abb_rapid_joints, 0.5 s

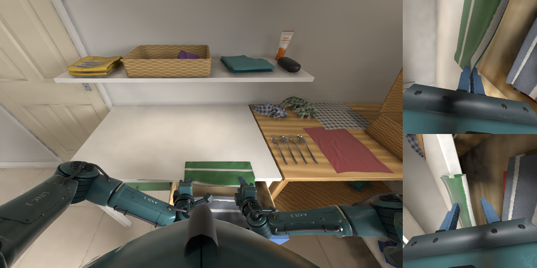R joints 43 44 -107 109 -29 -73 22, 419 -173 808, 86 0 -50, -50 -1 -86, 48. L joints 56 20 -119 105 -12 -90 29, 421 57 832, 87 1 -50, -50 -1 -87, 5. Torso joints 469. Base. Head 0 43. Camera 112 0 1402, 73 0 -68, 0 -100 0
T_ROB_R: MoveAbsJ [43.2,43.7,-106.5,109.3,-28.9,-73.0,22.2], vmax, fine, tool0;
T_ROB_R: g_MoveTo 47.8;
T_ROB_L: MoveAbsJ [56.4,19.7,-118.8,105.2,-12.2,-90.2,28.7], vmax, fine, tool0;
T_ROB_L: g_MoveTo 4.8;
Set_torso [469.1];
Set_base [0.0,0.0,0.0];
Set_head [0.0,43.0];

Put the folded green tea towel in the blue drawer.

T_ROB_R: MoveAbsJ [43.6,44.0,-106.5,109.4,-28.8,-72.2,22.0], vmax, fine, tool0;
T_ROB_R: g_MoveTo 35.0;
T_ROB_L: MoveAbsJ [56.5,19.7,-118.8,105.1,-12.2,-90.1,28.6], vmax, fine, tool0;
T_ROB_L: g_MoveTo 0.0;
Set_base [0.0,0.1,0.0];
Set_head [0.1,42.8];
